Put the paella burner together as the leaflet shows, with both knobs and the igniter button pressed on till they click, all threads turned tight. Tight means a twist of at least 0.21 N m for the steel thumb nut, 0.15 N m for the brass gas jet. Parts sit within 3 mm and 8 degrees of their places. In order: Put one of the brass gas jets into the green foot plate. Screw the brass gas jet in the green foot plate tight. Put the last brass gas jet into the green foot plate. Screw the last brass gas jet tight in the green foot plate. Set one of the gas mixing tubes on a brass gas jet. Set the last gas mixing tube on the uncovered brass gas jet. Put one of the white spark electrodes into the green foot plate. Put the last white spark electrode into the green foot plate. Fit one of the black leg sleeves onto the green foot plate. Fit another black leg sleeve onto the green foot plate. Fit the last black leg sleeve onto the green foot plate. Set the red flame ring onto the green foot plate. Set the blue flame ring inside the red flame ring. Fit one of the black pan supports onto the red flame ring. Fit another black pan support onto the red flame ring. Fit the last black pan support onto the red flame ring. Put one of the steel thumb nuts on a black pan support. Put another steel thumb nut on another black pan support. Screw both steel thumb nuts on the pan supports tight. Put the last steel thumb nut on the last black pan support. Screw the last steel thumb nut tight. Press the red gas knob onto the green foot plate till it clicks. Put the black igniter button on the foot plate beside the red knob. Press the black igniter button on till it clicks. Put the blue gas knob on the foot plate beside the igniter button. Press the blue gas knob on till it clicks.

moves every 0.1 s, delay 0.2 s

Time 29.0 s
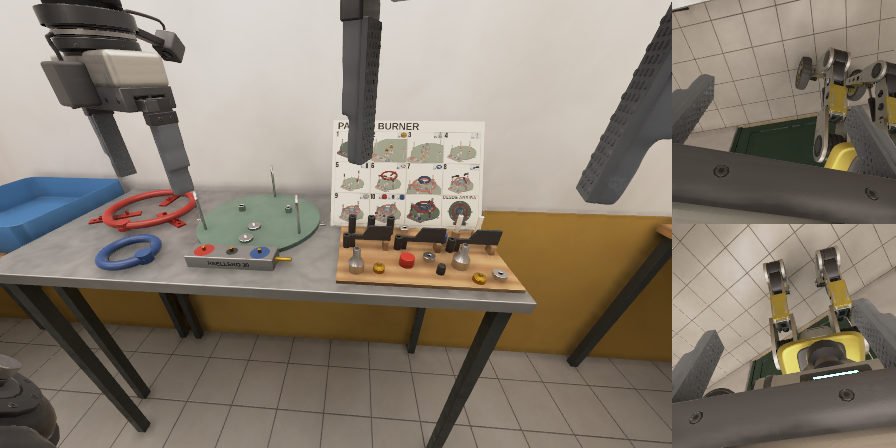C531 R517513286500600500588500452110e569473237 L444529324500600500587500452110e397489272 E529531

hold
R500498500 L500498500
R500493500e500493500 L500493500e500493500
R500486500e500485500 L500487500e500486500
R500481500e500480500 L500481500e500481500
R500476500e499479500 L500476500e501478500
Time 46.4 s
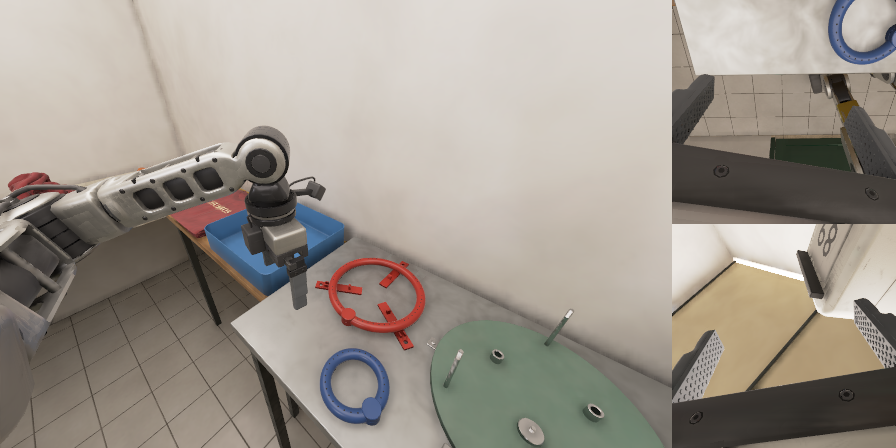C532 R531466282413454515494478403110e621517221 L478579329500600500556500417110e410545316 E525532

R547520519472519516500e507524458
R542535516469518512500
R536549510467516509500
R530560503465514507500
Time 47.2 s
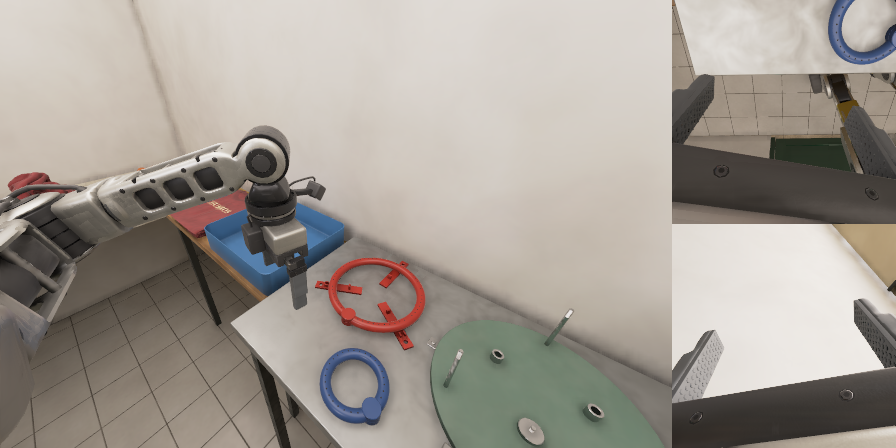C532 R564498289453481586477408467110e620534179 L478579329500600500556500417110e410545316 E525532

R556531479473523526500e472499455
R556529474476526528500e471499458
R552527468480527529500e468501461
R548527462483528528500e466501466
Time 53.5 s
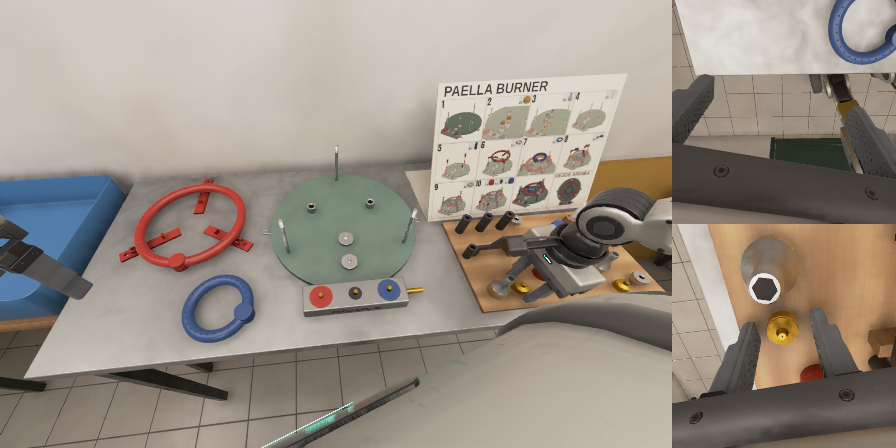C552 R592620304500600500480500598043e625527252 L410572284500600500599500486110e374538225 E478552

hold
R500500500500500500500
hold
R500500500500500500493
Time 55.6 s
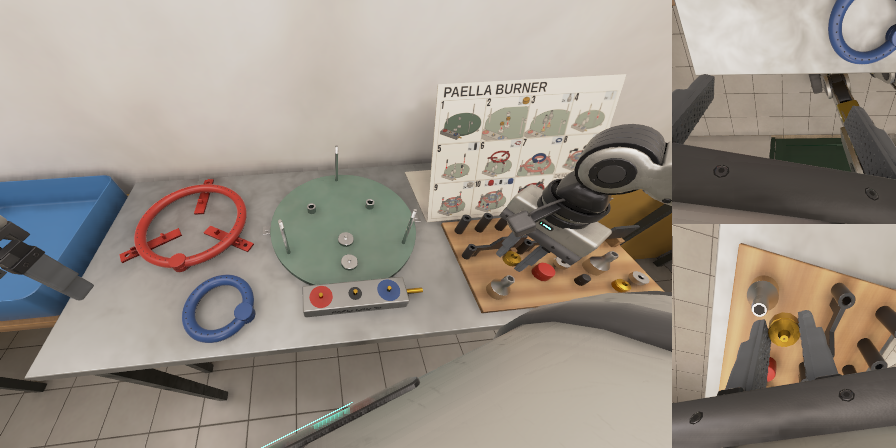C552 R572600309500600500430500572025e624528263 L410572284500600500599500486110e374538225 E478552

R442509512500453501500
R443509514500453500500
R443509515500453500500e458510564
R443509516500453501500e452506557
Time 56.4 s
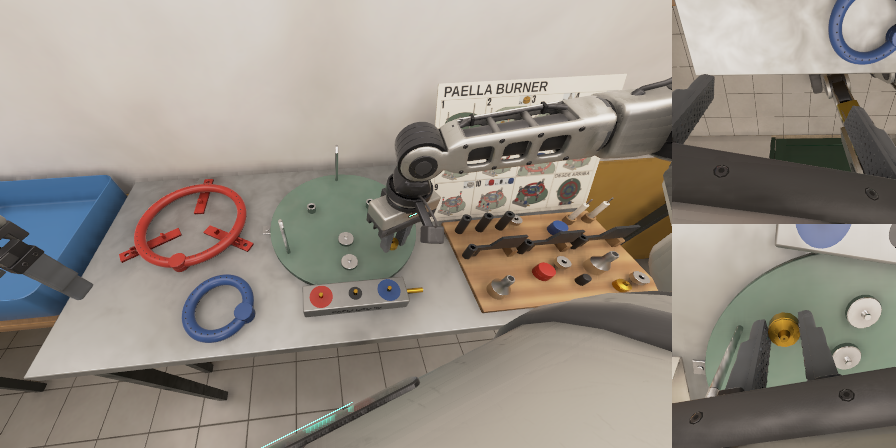C552 R522608324500600499420500440025e591535316 L410572284500600500599500486110e374538225 E478552

R466510521500468501500
R478510515500479501500
R490506508500490501500
hold
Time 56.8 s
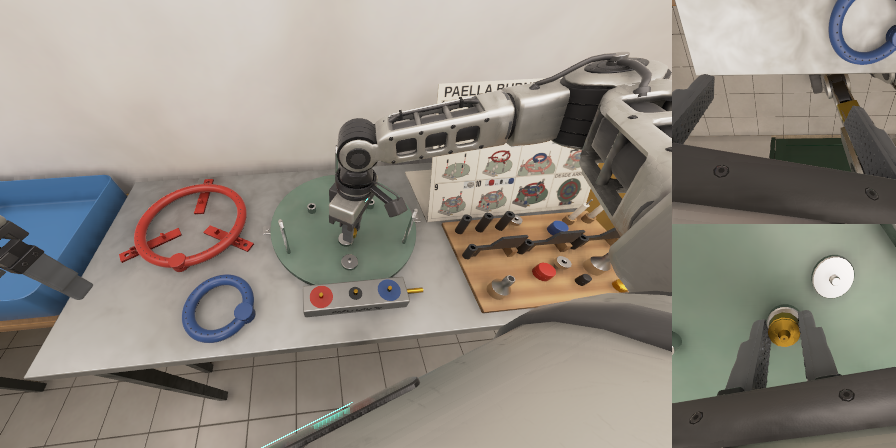C552 R506613333500600499459499409025e575538324 L410572284500600500599500486110e374538225 E478552

R500500500501500500500
hold
hold
hold
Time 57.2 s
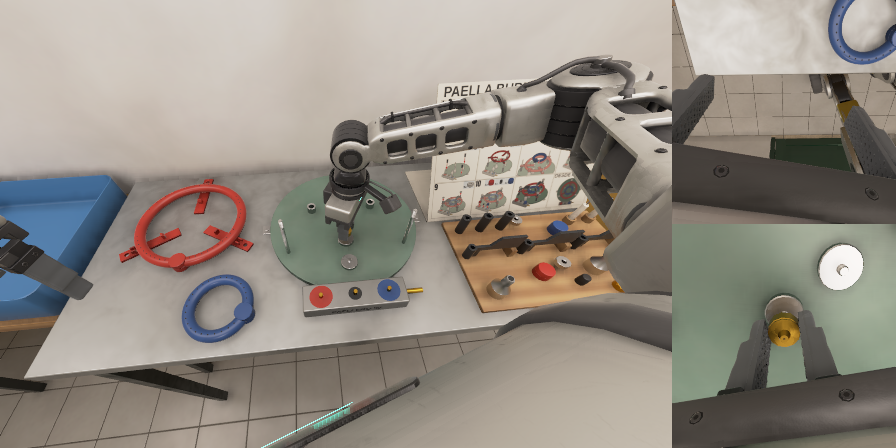C552 R506613333500600500461500408025e574538324 L410572284500600500599500486110e374538225 E478552

R501501500499500499500
R501502500
R500503500
R500503500500500499500
R500504500
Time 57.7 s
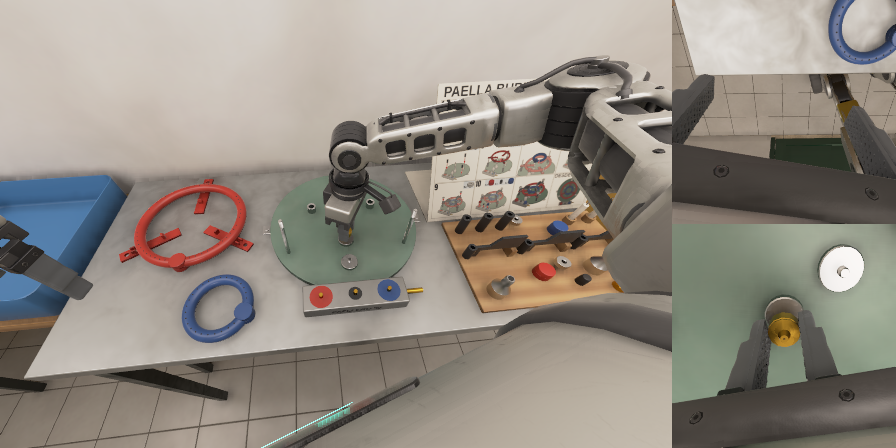C552 R506614333501600499461499408025e574539325 L410572284500600500599500486110e374538225 E478552

R500504500
R500504500
R500504500
R500504500
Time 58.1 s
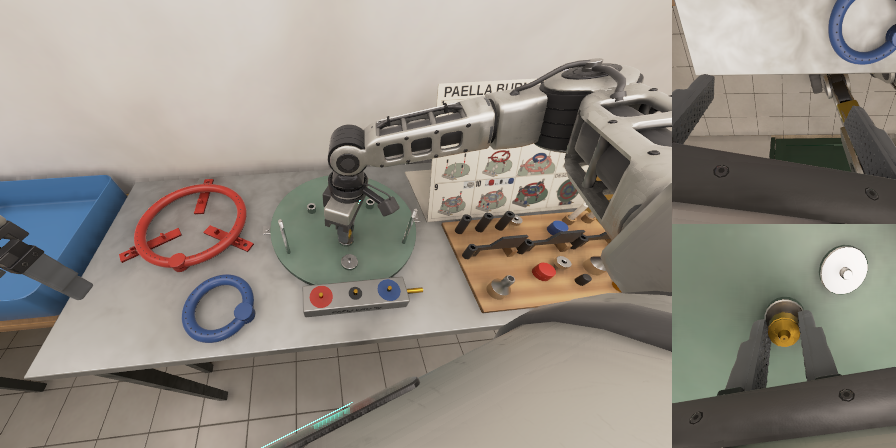C552 R506616334502600499461500408025e573540325 L410572284500600500599500486110e374538225 E478552

R500505500
hold
hold
R500502501501523501500e500498500
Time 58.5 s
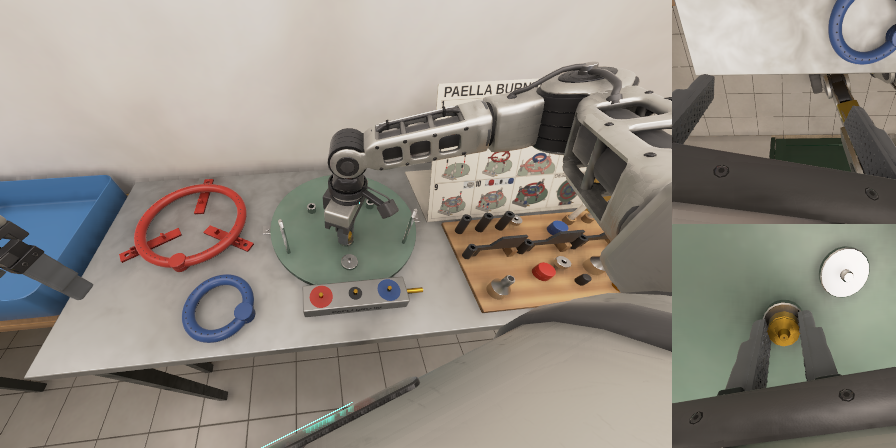C552 R506617333502600499461499408025e573540325 L410572284500600500599500486110e374538225 E478552

R500502501502546501500
R500502501502553500500
R500502501501554500500
R500502501500555500500
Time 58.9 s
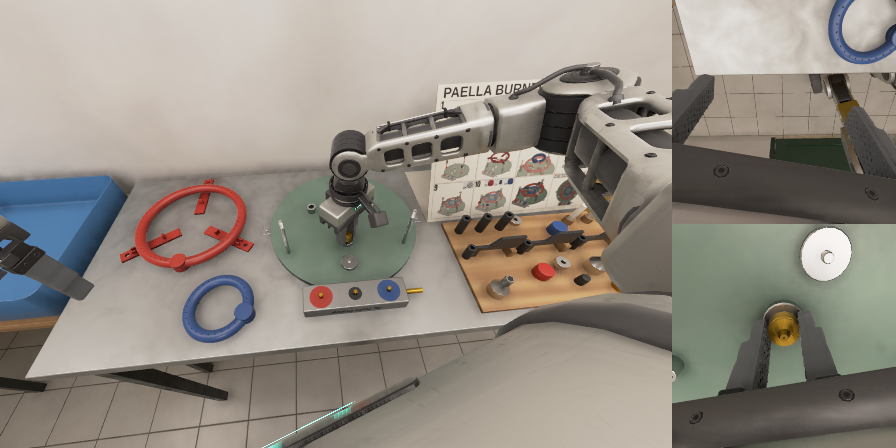C552 R506617333500600500420500440025e574541324 L410573284500600500599500486110e374538225 E478552

R500502501500555500500
R500502501501555500500e501504499
R500502501500554500500
R500502501500554500500
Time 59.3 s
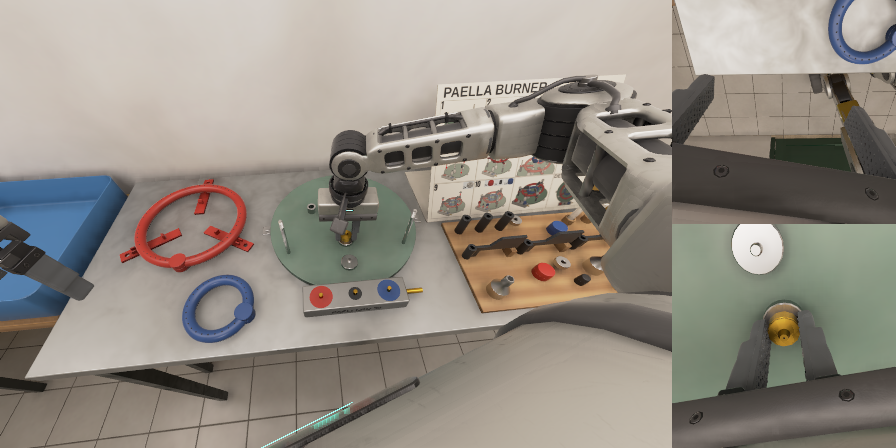C552 R506617333500600500402500518024e574543324 L410573284500600500599500486110e374538225 E478552

R501502501500555500500
R501502501500555500500e501503499
R501502501500555500500
R501502501500555500500
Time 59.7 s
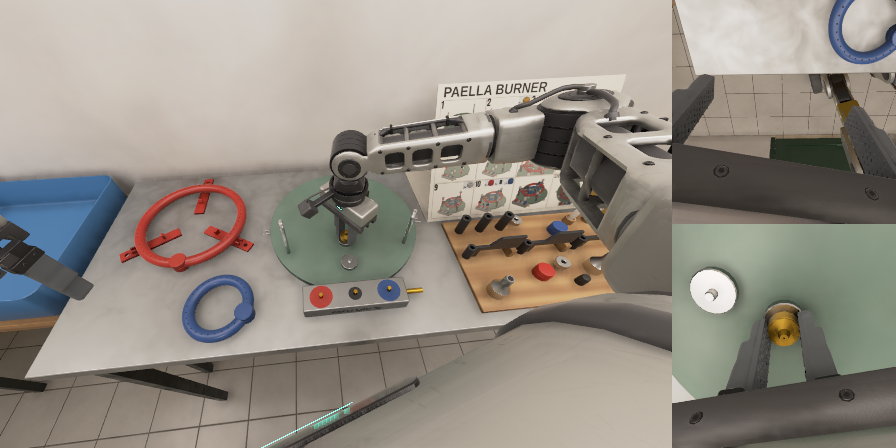C552 R506617333500600500446500584024e575545323 L410572284500600500599500486110e374538225 E478552

R501502501500555500500
R501502501500555500500
R501502501500554499500
R501502501500554499500e500504499
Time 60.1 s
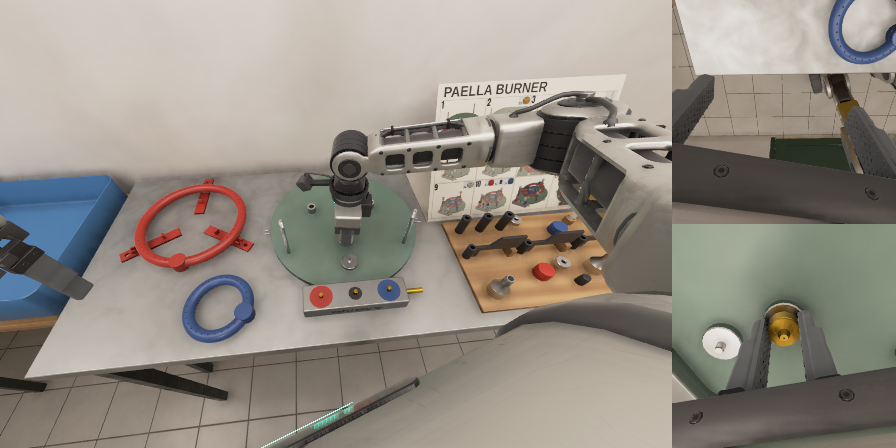C552 R506617333500600500524500597024e576548322 L410572284500600500599500486110e374538225 E478552

R501502501500555500500
R501502501500555500500
R501502501500555500500
R500502501500555500500
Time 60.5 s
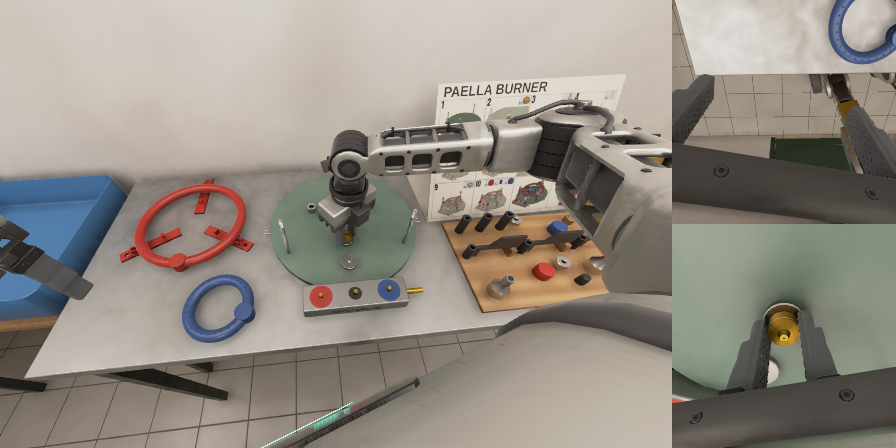C552 R506617333500600500587500549024e576550321 L410572284500600500599500486110e374538225 E478552

R500502501500555500500e500505498
R500502501500554500500
R501502501500554500500
R501502501500555500500
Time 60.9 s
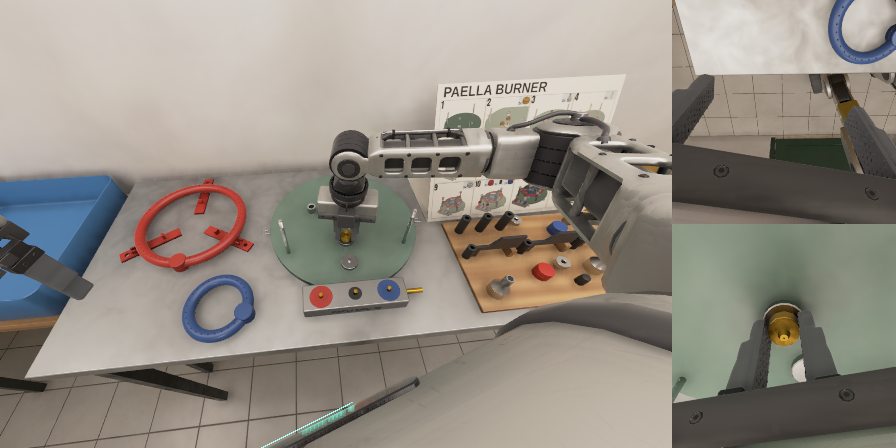C552 R506618334500600500592500461024e576553320 L410572284500600500599500486110e374538225 E478552

R500502501500555499500
R500502501500555499500e499506498
R500502501500551500510
R500502501501532500509
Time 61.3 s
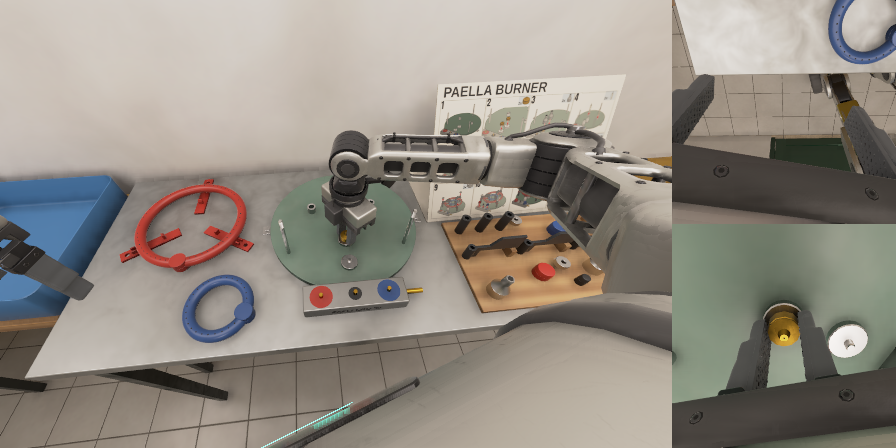C552 R506618333500600500534499406024e576557319 L410572284500600500599500486110e374538225 E478552

hold
R500500500500502500500
R500499500500497500500
R500500500500477500500
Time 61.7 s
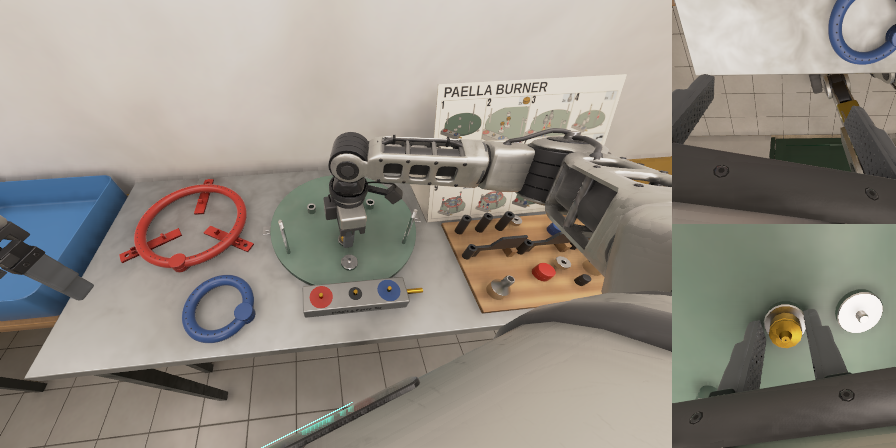C552 R506618334500600500516500401033e576558318 L410573284500600500599500486110e374538225 E478552

R500500500500456500500
R500500500500448500500e500491504
R500500500500446500500
R500500500500446500500
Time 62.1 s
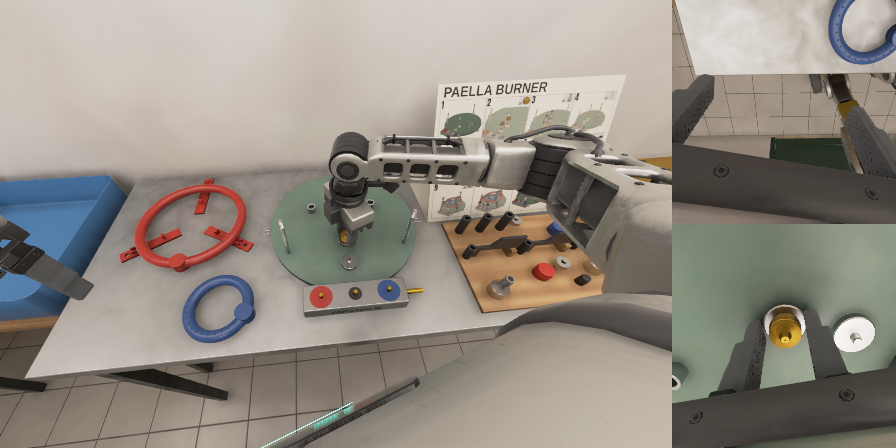C552 R506618334500600501572500431033e576556319 L410572283500600500599500486110e374538225 E478552

R500500500499446500500
R500500500499446500500e499492503
R500500500500446500500
R500500500500446500500
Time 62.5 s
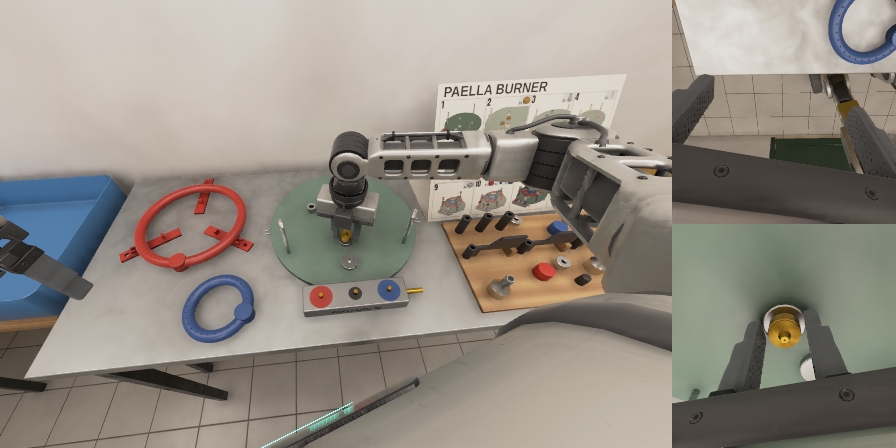C552 R506618334500600500600500506033e576553321 L410572284500600500599500486110e374538225 E478552

R500500500500446500500
R500500500500446500500e499492503
R500500500500446500500
R500500500500446500500
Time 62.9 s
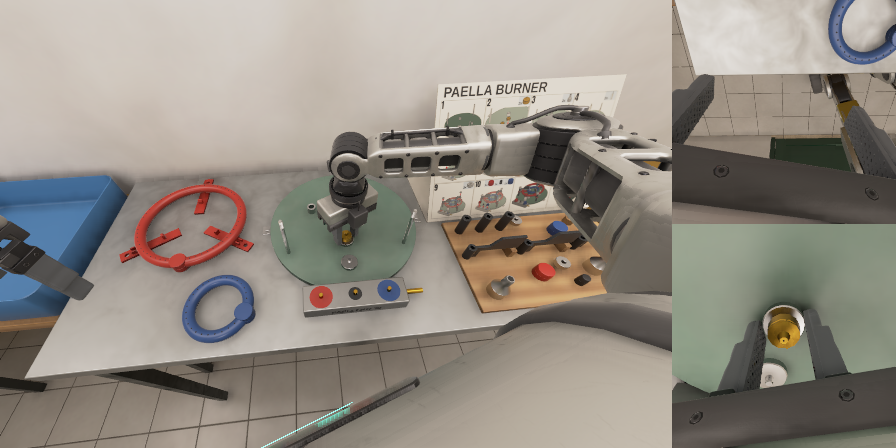C552 R506618333500600500571500570033e575550322 L410572284500600500599500486110e374538225 E478552

R500500500500446500500
R500500500500446500500e500493502
R500500500500445500500
R500500500500445500500
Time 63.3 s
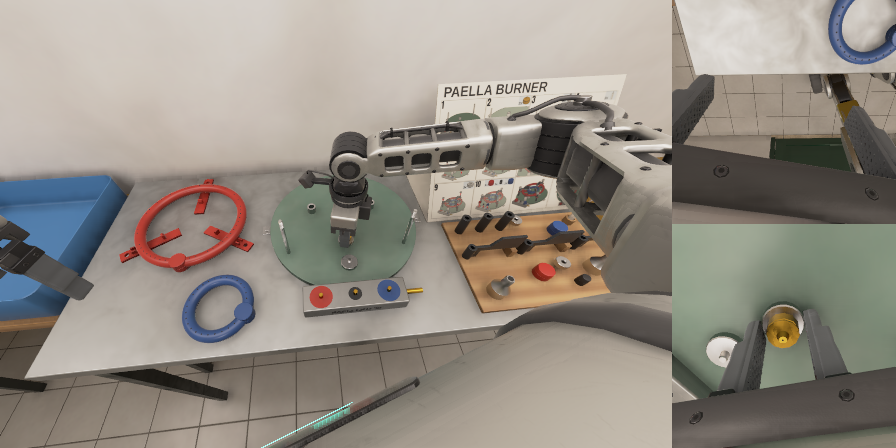C552 R506618334500600500487500599033e575547322 L410572284500600500599500486110e374538225 E478552

R500500500500446500500
R500500500500446500500e499493502
R500500500500446500500
R500500500500446500500
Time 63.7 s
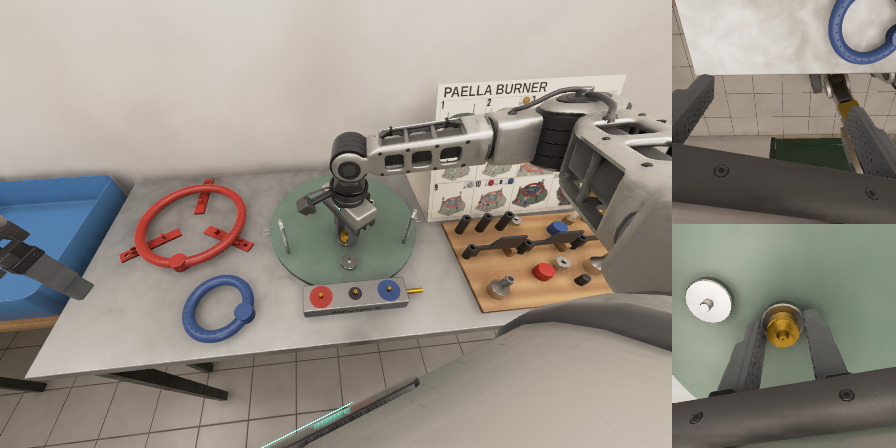C552 R506618333500600500418500557033e575545323 L410572284500600500599500486110e374538225 E478552

R500500500500446500500
R500500500500446500500e498493502
R500500500500446500500
R500500500500446500500
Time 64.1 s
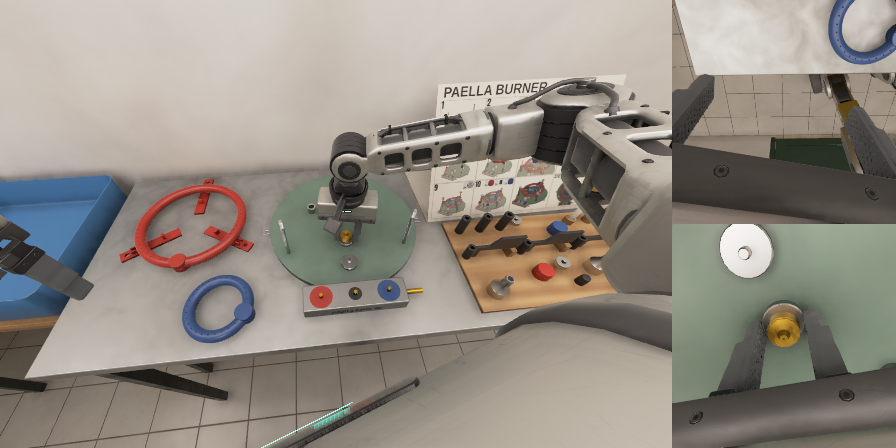C552 R506618334500600500402500479033e574543324 L410573284500600500599500486110e374538225 E478552

R500500500500446500500
R500499500500446500500
R500500500500449500500e498493502
R500500500500468500500
